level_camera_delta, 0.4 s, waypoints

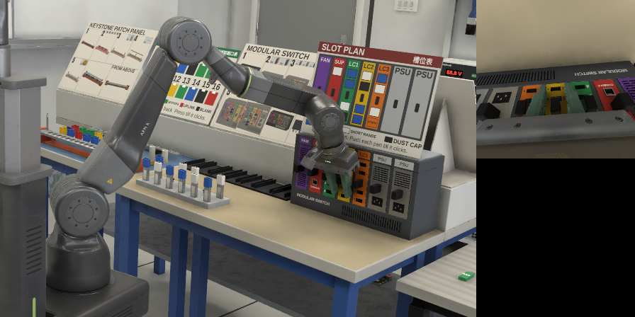R 290 494 1739, 30 89 33, -74 0 67, 30. Base. Camera 574, 2 24 97, 100 -7 0

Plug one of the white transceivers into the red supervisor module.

R448498472495500504500 B500500500
